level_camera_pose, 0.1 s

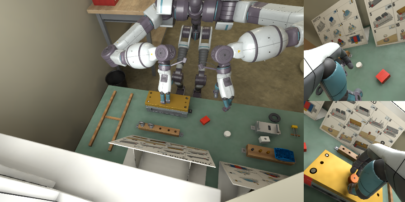R -2 811 585, 1 100 2, -25 2 -97, 30, tips 22 34 153, 33 84 154, 9 84 154. L 268 786 509, 0 100 0, -28 0 96, 41, tips 22 -16 146, 22 -100 148, 8 -54 93. Base. Camera 925, -9 82 57, 99 11 0
R500703396501600502475502403030t500500500i500500500m500500500 L567696377500600500472500596041t500500500i500500500m500500500 B500500500

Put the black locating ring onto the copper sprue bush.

R499703396501600502475502403033t500498500i501501500
